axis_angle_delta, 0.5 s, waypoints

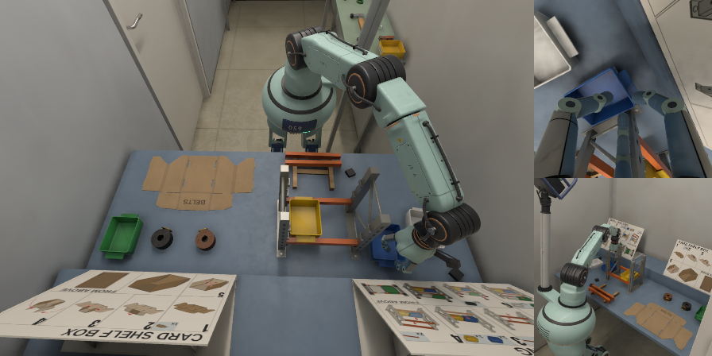R 604 263 100, 0 0 -100, 45 -89 0, 33, tips 0 -25 146, 21 12 146, -21 12 146. Base. Camera 803 -94 842, -52 -4 -86, -4 100 -2

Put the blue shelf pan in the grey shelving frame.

position: 0.0 0.1 -2.1; rotation: 0.44 -0.89 0.14 0.5; gripper: 3.2; thumb: 0.0 0.0 0.0; index: -0.1 0.0 -0.1; middle: 0.0 0.0 0.0
base: 0.0 0.0 0.0
